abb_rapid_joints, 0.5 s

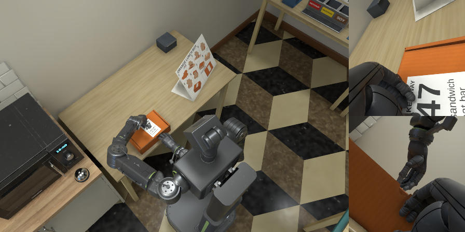R joints -11 12 -45 100 -86 -43 92, 429 -29 826, 72 3 -69, 69 3 72, 20, tips 12 23 104, 18 55 105, 3 56 105, -11 56 102, -23 58 92. L joints 85 16 -118 76 86 -28 18, 560 -10 876, -11 1 -99, -67 74 8, 15, tips 12 -25 105, 18 -54 105, 3 -53 104, -10 -54 102, -23 -56 91. Torso joints 781. Base. Camera -176 379 2437, 37 -32 -87, -68 -73 -2
T_ROB_R: MoveAbsJ [-10.8,11.8,-44.5,99.9,-86.0,-43.3,91.6], vmax, fine, tool0;
T_ROB_R: g_MoveTo 19.7;
T_ROB_R: Set_thumb [12.3,23.2,104.4];
T_ROB_R: Set_index [17.7,55.3,105.2];
T_ROB_R: Set_middle [3.4,55.5,105.0];
T_ROB_R: Set_ring [-10.7,56.3,102.2];
T_ROB_R: Set_little [-23.2,57.8,91.8];
T_ROB_L: MoveAbsJ [85.3,16.5,-118.4,75.9,86.4,-27.8,18.2], vmax, fine, tool0;
T_ROB_L: g_MoveTo 15.3;
T_ROB_L: Set_thumb [12.3,-25.2,104.6];
T_ROB_L: Set_index [18.1,-53.5,105.1];
T_ROB_L: Set_middle [3.5,-52.6,104.2];
T_ROB_L: Set_ring [-10.4,-54.1,102.2];
T_ROB_L: Set_little [-23.0,-56.2,91.4];
Set_torso [781.3];
Set_base [0.0,0.0,0.0];

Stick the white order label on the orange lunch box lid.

T_ROB_R: MoveAbsJ [-10.7,11.8,-44.4,100.1,-85.6,-43.2,91.3], vmax, fine, tool0;
T_ROB_R: g_MoveTo 19.8;
T_ROB_R: Set_thumb [12.3,23.1,105.0];
T_ROB_R: Set_index [17.6,55.2,105.4];
T_ROB_R: Set_middle [3.4,56.4,105.5];
T_ROB_R: Set_little [-23.2,58.1,91.7];
T_ROB_L: MoveAbsJ [87.5,20.7,-122.0,93.3,62.2,-29.0,45.7], vmax, fine, tool0;
T_ROB_L: g_MoveTo 16.3;
T_ROB_L: Set_thumb [12.3,-25.0,104.6];
T_ROB_L: Set_index [17.6,-53.9,105.1];
T_ROB_L: Set_middle [3.4,-54.6,106.2];
T_ROB_L: Set_ring [-10.5,-54.9,102.2];
T_ROB_L: Set_little [-23.0,-56.6,91.3];
Set_torso [780.0];
Set_base [0.1,0.0,0.0];
